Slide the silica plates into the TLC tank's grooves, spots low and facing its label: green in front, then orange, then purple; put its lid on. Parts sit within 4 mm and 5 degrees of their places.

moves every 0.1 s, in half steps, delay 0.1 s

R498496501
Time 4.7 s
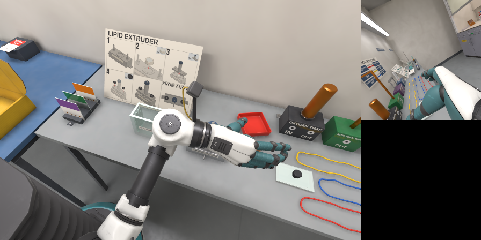C551 R545588311583532545553482417096t515488623i521606624m504606625r487607622l472604602e455612250

hold
Ri501500500r500489501l500498501
Ri502500500m501500500r500458494l502476507
Ri502500500m502500500r502437467l506446496
Rm502500500r503450448l507439468
Rl505462455
Rl501489465
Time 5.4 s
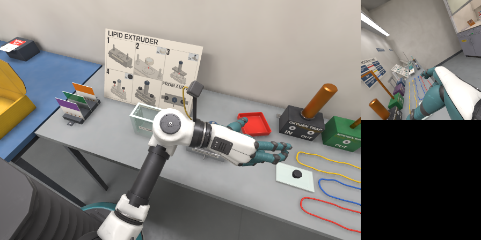C551 R545588311583532545552482417096t515488623i523606624m506606625r490540580l478541586e455612250

Rl500500486
Rt500501500i500499500m500499500r500500495l500501494
R494494502497496499500t500512501i500485501m500488500
R488490508490490497500
R484486514483482493500t500514501i501487500m500488500
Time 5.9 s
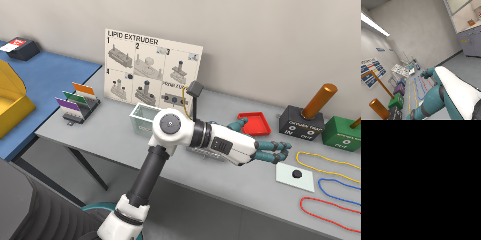C551 R545588312582532546554480418088t515495624i523596626m506599625r490540567l478539560e455612249

R480482522478476493500t500512500i501489500m500488500
R477480525476472491500t500513500i500488500m500488500
R473478526473470490500t500513500i500488500m500488500
R473480526473470490500t500512500i500488500m500488500
R472480529473470490500t500510500i500488500m500488500
